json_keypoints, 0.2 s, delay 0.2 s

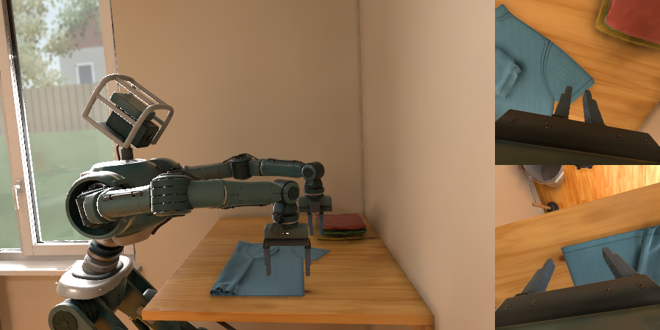R 540 -187 68, -1 0 -100, -100 0 1, 90. L 623 138 74, 1 0 -100, 100 0 1, 22. Base. Camera 597 -1118 451, -15 98 -11, 99 15 -6
{"right": {"points": [540.7, -186.7, 188.4, 594.9, -187.5, 68.0, 484.7, -187.0, 68.8]}, "left": {"points": [622.2, 138.7, 194.4, 644.3, 138.5, 74.6, 602.4, 138.3, 74.2]}, "base": [0.0, 0.0, 0.000]}

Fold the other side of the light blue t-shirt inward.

{"right": {"points": [539.8, -186.5, 188.9, 594.0, -187.4, 68.6, 483.9, -186.9, 69.3]}, "left": {"points": [621.7, 138.7, 195.1, 643.7, 138.4, 75.3, 601.8, 138.2, 74.9]}, "base": [19.2, 0.0, 0.000]}
